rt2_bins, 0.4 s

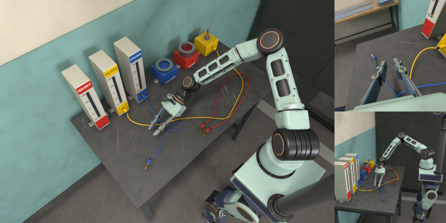R 498 225 92, 4 76 -64, 100 -5 1, 26. Base. Camera 83 503 1054, 40 -34 -85, -66 -75 -1

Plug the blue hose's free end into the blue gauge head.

0 98 151 112 127 128 199 208 128 128 128
